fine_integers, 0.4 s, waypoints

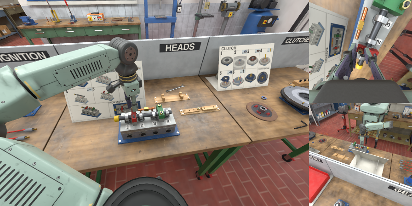R 628 16 157, 1 0 -100, -95 -32 -1, 21. Base. Head -10 44. Camera 237 -14 544, 71 -12 -69, -17 -98 0
62832,1613,15736,-25465,18319,-50,2148,0,0,0,-1739,7681

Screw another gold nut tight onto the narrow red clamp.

62850,1628,15700,-21447,22897,-68,49,4,-3,-1,-1721,7671
